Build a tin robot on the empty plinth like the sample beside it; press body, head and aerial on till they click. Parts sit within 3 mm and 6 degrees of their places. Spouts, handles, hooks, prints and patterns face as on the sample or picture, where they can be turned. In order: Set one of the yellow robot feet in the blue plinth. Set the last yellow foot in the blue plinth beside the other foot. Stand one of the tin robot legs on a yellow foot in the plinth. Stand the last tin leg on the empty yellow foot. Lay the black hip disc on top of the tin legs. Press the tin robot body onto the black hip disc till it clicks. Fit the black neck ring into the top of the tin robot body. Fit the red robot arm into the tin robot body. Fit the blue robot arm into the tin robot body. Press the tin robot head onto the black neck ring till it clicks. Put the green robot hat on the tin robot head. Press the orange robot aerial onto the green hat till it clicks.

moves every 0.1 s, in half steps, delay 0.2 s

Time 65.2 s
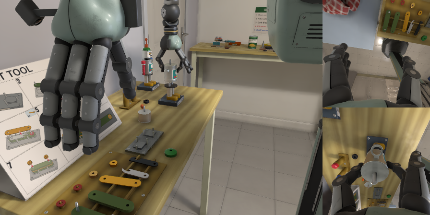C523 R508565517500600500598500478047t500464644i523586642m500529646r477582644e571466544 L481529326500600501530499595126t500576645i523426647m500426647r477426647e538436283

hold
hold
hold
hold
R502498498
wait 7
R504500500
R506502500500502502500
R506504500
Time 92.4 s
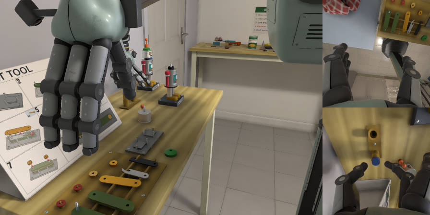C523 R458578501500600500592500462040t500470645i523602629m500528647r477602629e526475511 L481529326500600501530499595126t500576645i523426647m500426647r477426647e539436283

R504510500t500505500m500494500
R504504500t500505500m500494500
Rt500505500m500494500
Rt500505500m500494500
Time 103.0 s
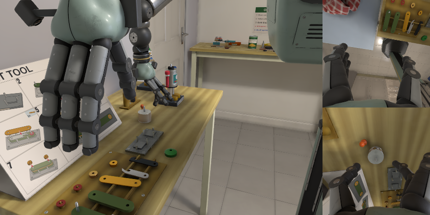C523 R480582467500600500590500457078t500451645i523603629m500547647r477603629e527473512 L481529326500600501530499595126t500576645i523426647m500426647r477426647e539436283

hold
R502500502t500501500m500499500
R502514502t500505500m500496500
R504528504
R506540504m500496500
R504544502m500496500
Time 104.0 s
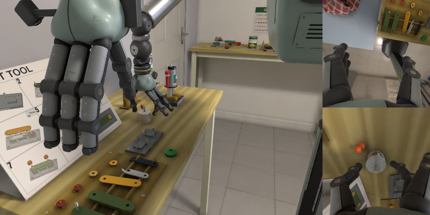C523 R481593467500600500590500457067t500456645i523603629m500541647r477603629e526480511 L481529326500600501530499595126t500576645i523426647m500426647r477426647e539436283

Rt500505500m500495500
R502500500t500505500m500495500
Rt500505500m500494500
Rt500505500m500494500
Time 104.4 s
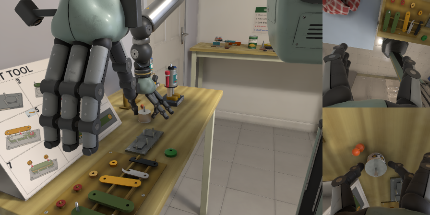C523 R481596468500600500590500457057t500461645i523603629m500536647r477603629e525482510 L481529326500600501530499595126t500576645i523426647m500426647r477426647e539436283

Rt500505500m500494500
Rt500505500m500494500
Rt500505499m500491498
Rt500517496i500497503m500474491r500495504
R504496502t500528491i500494505m500459481r500494505
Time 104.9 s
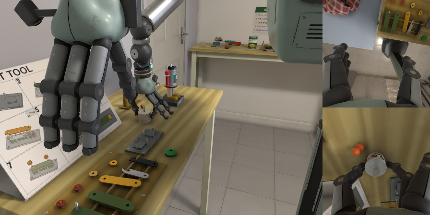C523 R481596467500600500590500457046t500466645i523603629m500530647r477603629e525482510 L481529326500600501530499595126t500576645i523426647m500426647r477426647e539436283

R504492502t500531488i500494505m500456477r500494505
R502482500t500532488i500494505m500455477r500494505
R502470500500502500500i500494505r500494505
R504448504500510500500i500494505r500493505
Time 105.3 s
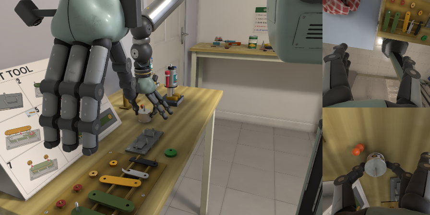C523 R481595468500600500590500457043t500467645i523599632m500528646r477598633e526482511 L481529326500600501530499595126t500576645i523426647m500426647r477426647e539436283

R505426510500518500500i500494504r500493504e515456517
R511412521500532500500e524448526
R518406531500542500500i500497502r500494504
R525410544500548500500i500495503r500493504
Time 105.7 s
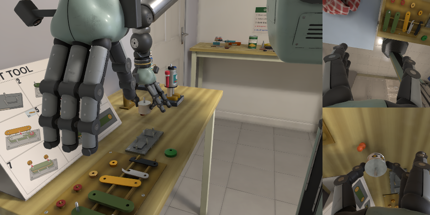C523 R481584468500600500587500450042t500468644i523591638m500528646r477590639e528476513 L481529326500600501530499595126t500576645i523426647m500426647r477426647e539436283

R530418554500550500500
R536426565500550500500i500497502r500497502e557454544
R541434569500548498500i500497501r500497501e559448538
R543442573500548498500e565464543
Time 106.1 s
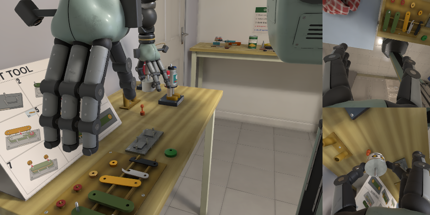C523 R486565477499600500564500423042t500468644i523586641m500528646r477582643e538466523 L481529326500600501530499595126t500576645i523426647m500426647r477426647e539436283

R545450579502548500500r500499500e571468541
R546460583502548500500i500496502r500498501e574472537
R548468584500548498500e572488537
R547480577500542498500i500495502e564504534
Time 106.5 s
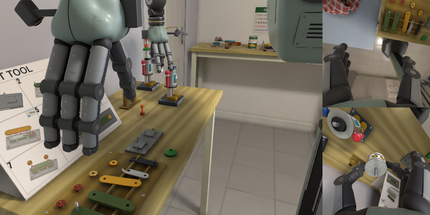C523 R495552493499600500532500405042t500468644i523583643m500528646r477580644e553457533 L481530326500600501530499595126t500576645i523426647m500426647r477426647e538436283

R539490571500532500500e556510528
R532498556500522500500
R525502542502512500500
R516508525502504498500
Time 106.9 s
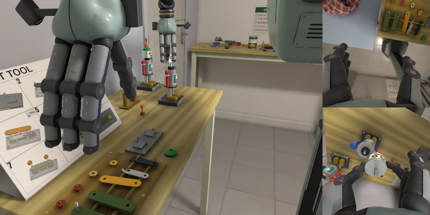C523 R504548508500600500504500400042t500468644i523579645m500528646r477578645e569456540 L481529326500600501530499595126t500576645i523426647m500426647r477426647e538436283

R509508513
R504506504500500500500
hold
hold
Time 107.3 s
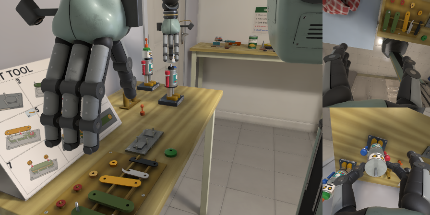C523 R508549517500600500496500400042t500468644i523578645m500528646r477578645e574459543 L481529326500600501530499595126t500576645i523426647m500426647r477426647e538436283

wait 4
R502498498
hold
R502498498
hold
hold
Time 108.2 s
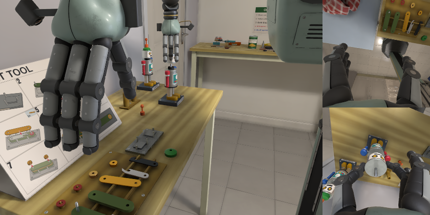C523 R508549517500600500495500400042t500468644i523578645m500528646r477578645e574459543 L481529326500600501530499595126t500576645i523426647m500426647r477426647e538436283

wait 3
R502500500
R504502500500498502500
R504504500500496502500
R504504500500496502500
R504506500
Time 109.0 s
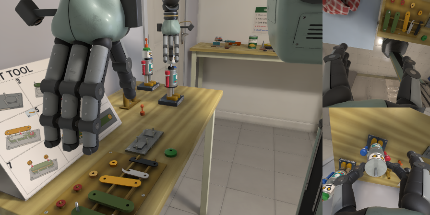C523 R508550516500600500496500400042t500468644i523578645m500528646r477578645e574459543 L481529326500600501530499595126t500576645i523426647m500426647r477426647e538436283

R504508500
R504508498
R502508498
R502508500
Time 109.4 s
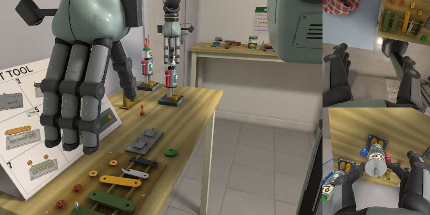C523 R508552517499600500498500400042t500468644i523578645m500528646r477578645e575460543 L481529326500600501530499595126t500576645i523426647m500426647r477426647e538436283

R502512500
R502514500
R502514500
R504516500
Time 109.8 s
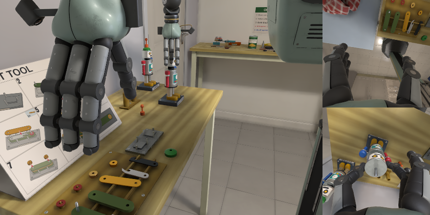C523 R508553516499600500498500400042t500468644i523578645m500528646r477578645e574461544 L481529326500600501530499595126t500576645i523426647m500426647r477426647e538436283

R504520500
R504522500
R504524500
R504522500
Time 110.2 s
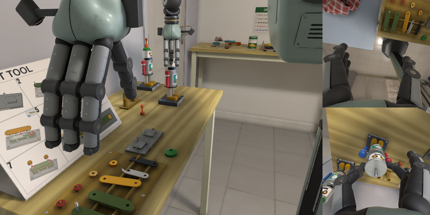C523 R508555516498600500498500400042t500468644i523578645m500528646r477578645e574461544 L481529325500600501530499595126t500576645i523426647m500426647r477426647e538436283

R504526500
R504530502
R502500502
hold
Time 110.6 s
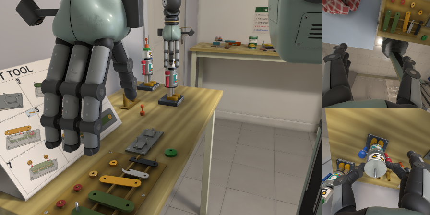C523 R508555516498600501498500400042t500468644i523578645m500527645r477578645e574462544 L481529325500600501530499595126t500576645i523426647m500426647r477426647e538436283

hold
R504502500500500502500
hold
hold
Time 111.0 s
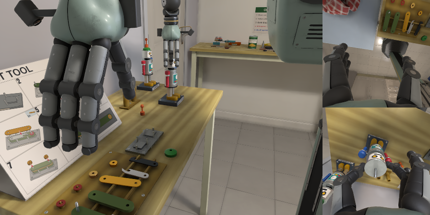C523 R508555516499600500498500400042t500468644i523578645m500527646r477578645e574462544 L481529326500600501530499595126t500576645i523426647m500426647r477426647e538436283

R504500502
R504498500
R504496500
hold
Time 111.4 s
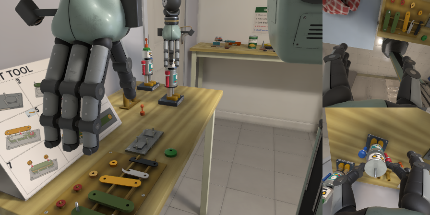C523 R508555516498600500498500400042t500468644i523578645m500527646r477578645e574462544 L481529326500600501530499595126t500576645i523426647m500426647r477426647e538436283

hold
R504498500500500500500t500528492i500501500m500459482r500501499
Rt500512501i500508496m500481496r500508496
Rt500487507i500516491m500511506r500514492
Rt500463503i500518489m500538503r500514492
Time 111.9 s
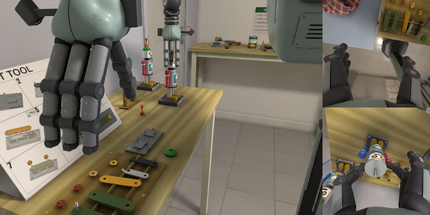C523 R508555516498600500498500400042t500468644i523578645m500528646r477578645e575462544 L481529326500600501530499595126t500576645i523426647m500426647r477426647e539436283

Rt500459498m500539500r500513491
Rt500467495i500511492m500531496r500513490
Ri500508494m500518495r500510492
hold
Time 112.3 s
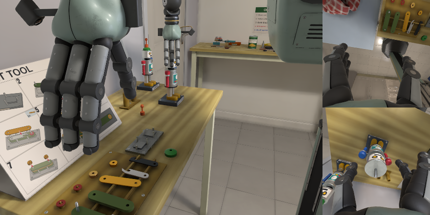C523 R509555516498600500498500400096t500442650i523595635m500556651r477592637e575462544 L481529326500600501530499595126t500576645i523426647m500426647r477426647e538436283

Rt500497499
R502488500t500502499m500497499
R502470500t500506500m500492500
R500448494t500509500m500489500
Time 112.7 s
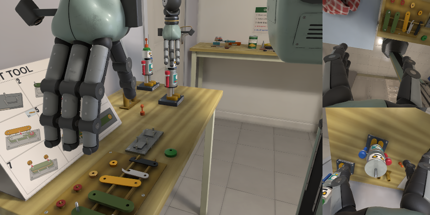C523 R508555516498600500498500400126t500426645i523602630m500573647r477602630e575462544 L481529326500600501530499595126t500576645i523426647m500426647r477426647e538436283

R501428486t500510500m500489500e501456486
R499434460500498500500t500509500m500489500e488446477
R499466424500496500500t500508499m500489500e468458474
R499496398500492498500t500506499m500489500
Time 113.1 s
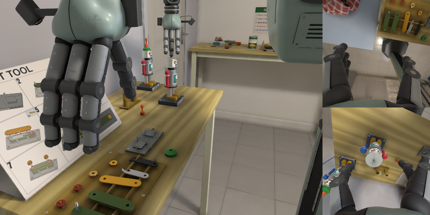C523 R508542514498600500498500400107t500436646i523602630m500560647r477602629e576457543 L481529326500600501530499595126t500576645i523426647m500426647r477426647e538436283

R497510394498488498500t500506499m500488499
R497518394498486500500t500507500m500488495
R499522396500486500500t500508500m500491495e431492459
R501526398498486500500t500509500e429494453
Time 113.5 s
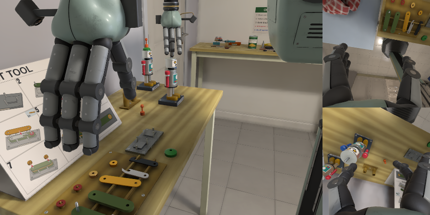C523 R507542492499600500505500400086t500443645i523602630m500546646r477602629e566450537 L481529326500600501530499595126t500576645i523426647m500426647r477426647e538435283

R499532400498486500500t500509498m500498496e425500449
R499536400498484500500t500510495e422508442
R499540402498484500500t500506496m500500499e424516439
R499546406498486502500t500507501i500499500m500489497r500498502e426524435
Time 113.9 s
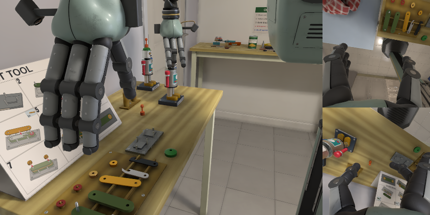C523 R506548470500600500516500401069t500452644i523602630m500539640r477602629e550449527 L481529326500600501530499595126t500576645i523426647m500426647r477426647e538435283

R500552408500486502500t500501499i500501499m500500499r500501500e427528429
R500556412500486500500t500504498i500501499m500496499e429544431
R500558414498486500500t500510496i500500499m500491498r500497503
R500564418498486500500t500500497i500504497m500504501r500500499
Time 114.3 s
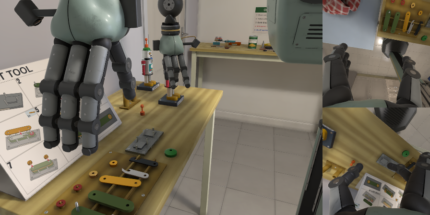C523 R506559448500600500527500404058t500459642i523599632m500534638r477603629e533453512 L481529326500600501530499595126t500576645i523426647m500426647r477426647e538436283

R502568420500486500500t500498497
R502568420500486500500t500496498i500503498
R501568422498486502500i500504497r500504496
R501566426498486502500i500502498r500504496
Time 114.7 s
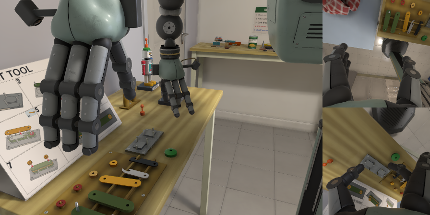C523 R505574430501600500537500407057t500462638i523600631m500536639r477599632e520465495 L481529326500600501530499595126t500576645i523426647m500426647r477426647e538435283

R501562432500490500500
R500552446500494500500e487540433
R501544460i500502498e491528453
R502534474498498502500r500504496e496524468
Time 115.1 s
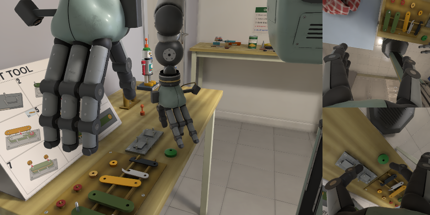C523 R504587415501600500545500410060t500460638i523601630m500538639r477599633e513477478 L481529325500600501530499595126t500576645i523426647m500426647r477426647e538435283

R503522488e497518486
R504512498
R502504500r500504496
hold
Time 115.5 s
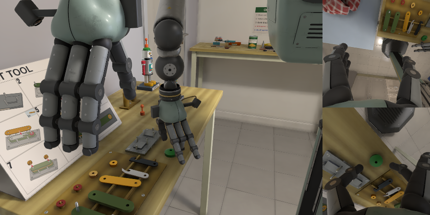C523 R504595409501600500546499411061t500460638i523601631m500538639r477598633e512482470 L481529325500600501530499595126t500576645i523426647m500426647r477426647e538435283

hold
Rr500504496
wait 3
R502498502r500504496
hold
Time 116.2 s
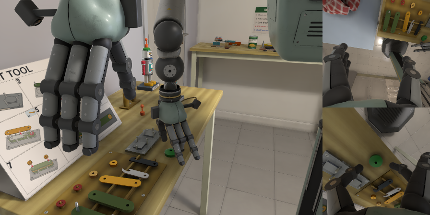C523 R504596409501600499546499411061t500460638i523601631m500538639r477598633e512483470 L481529326500600501530499595126t500576645i523426647m500426647r477426647e538435283

R502498502
hold
R504498502r500504496
hold
R502500502t500502498i500502498m500498498r500505496
R502512500t500505493m500495493
R504524498t500508492m500492492
R506528498t500510493m500490493
R504526502m500490497
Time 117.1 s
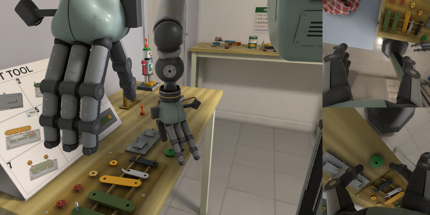C523 R504597409501600500546499411056t500462636i523600631m500536637r477600632e512483470 L481529326500600501530499595126t500576645i523426647m500426647r477426647e538435283

R502518502t500505498m500490499
R502510500t500504500m500490500
Rt500503501m500495500
Rt500504501
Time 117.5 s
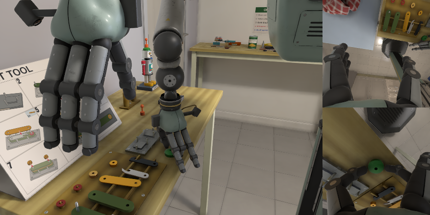C523 R504602409501600500546499411035t500472628i523600631m500525631r477602630e512488469 L481529326500600501530499595126t500576645i523426647m500426647r477426647e538435283

Rt500506500i500502498m500497498
Rt500507499i500499500m500495497r500498502
Ri500498501m500494497r500497503
Ri500498501r500496503
